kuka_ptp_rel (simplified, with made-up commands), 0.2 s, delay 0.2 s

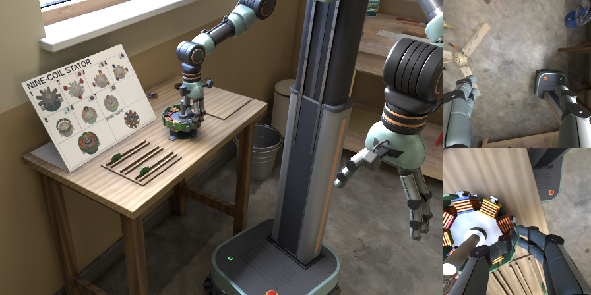R joints -32 10 106 13 -73 -88, 225 -261 81, 1 8 -100, 2 100 8, 0, tips 0 -6 145, 12 6 146, -12 6 146. L joints 18 54 85 53 -105 86, 464 547 376, 0 0 -100, 0 -100 0, 126, tips 0 75 145, 12 -74 147, -12 -74 147. Torso joints 945. Base. Camera 1031 795 835, -56 -63 -54, -76 65 4

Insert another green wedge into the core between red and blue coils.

R: PTP_REL {A1 -0.57, A2 0.38, A3 1.89, A4 0.19, A5 -1.23, A6 0.52}
R: SET_thumb({thumb_x 0.0, thumb_y -4.0, thumb_z 0.8})
R: SET_index({index_x 0.0, index_y 4.5, index_z 0.7})
R: SET_middle({middle_x 0.0, middle_y 4.4, middle_z 0.6})
L: PTP_REL {A1 -0.10, A2 0.10, A3 0.08, A4 0.12, A5 0.05, A6 0.07}
